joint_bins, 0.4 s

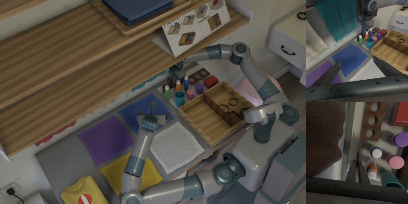R joints 107 18 -97 78 -88 86 -25, 744 -80 73, 26 -3 -97, -96 11 -26, 10. L joints 106 69 -67 126 -77 72 -161, 532 244 230, 51 -50 -70, -70 -71 0, 128. Torso joints 549. Base. Camera -301 830 1588, 52 -36 -78, -65 -75 -8

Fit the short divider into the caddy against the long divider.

131 129 129 132 127 129 131 17 128 128 128 128 128 128 128 255 128 128 128 128
